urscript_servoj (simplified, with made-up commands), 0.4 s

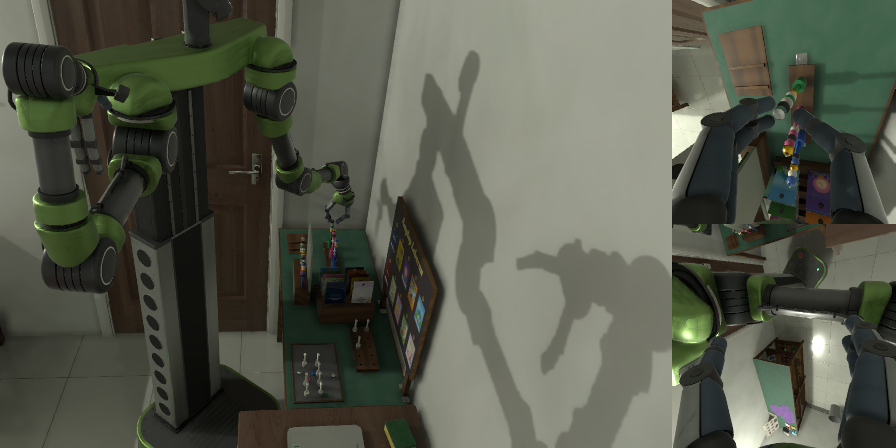R joints 58 78 109 4 108 -3, 189 -403 1703, -23 36 -90, 56 -71 -42, 126, tips 0 -75 146, 12 74 147, -12 74 147. L joints 95 19 59 24 -68 108, 50 708 886, -23 -13 -97, 83 49 -26, 19, tips 0 18 145, 12 -18 147, -12 -17 147. Torso joints 832. Base. Camera 1021 -940 2165, -42 71 -56, 83 55 9
right: servoj([1.0100, 1.3556, 1.9099, 0.0668, 1.8810, -0.0597])
right: rq_move(0)
right: set_thumb([0.000, -0.075, 0.146])
right: set_index([0.012, 0.074, 0.147])
right: set_middle([-0.012, 0.074, 0.147])
left: servoj([1.6528, 0.3295, 1.0219, 0.4240, -1.1843, 1.8873])
left: rq_move(217)
left: set_thumb([0.000, 0.018, 0.145])
left: set_index([0.012, -0.018, 0.147])
left: set_middle([-0.012, -0.017, 0.147])
set_torso([0.832])
set_base([0.000, 0.000, 0.0000])

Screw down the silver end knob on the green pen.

left: servoj([1.6423, 0.3185, 1.0372, 0.1467, -0.9313, 2.7972])
left: set_thumb([0.000, 0.018, 0.146])
left: set_index([0.012, -0.017, 0.147])
left: set_middle([-0.012, -0.018, 0.147])
set_base([0.000, 0.000, -0.0006])
